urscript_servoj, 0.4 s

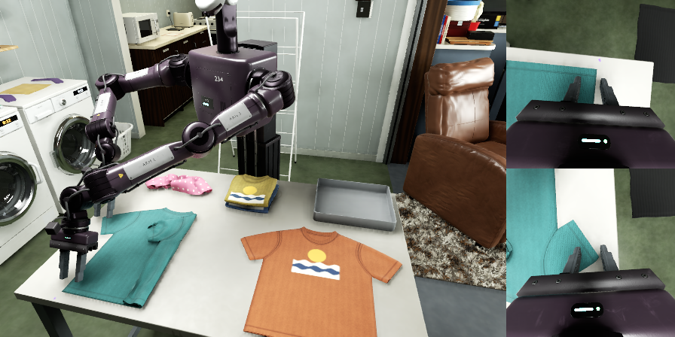R joints 73 51 -93 103 -47 -24 -76, 553 -149 828, 44 23 -87, 45 -89 -1, 36. L joints 68 -14 -47 14 -24 -59 86, 747 33 829, 45 22 -87, 44 -90 0, 36. Torso joints 704. Base. Camera 909 802 1513, -67 -55 -51, -63 78 -1
servoj([1.2776, 0.8907, -1.6205, 1.7965, -0.8140, -0.4117, -1.3247]) # right
rq_move(171) # right
servoj([1.1931, -0.2424, -0.8284, 0.2450, -0.4109, -1.0347, 1.5071]) # left
rq_move(171) # left
set_torso([0.704])
set_base([0.000, 0.000, 0.0000])

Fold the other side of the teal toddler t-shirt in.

servoj([1.2669, 0.8857, -1.6260, 1.7912, -0.7993, -0.4180, -1.3316]) # right
servoj([1.1568, -0.2098, -0.8583, 0.3222, -0.4522, -1.0537, 1.5669]) # left
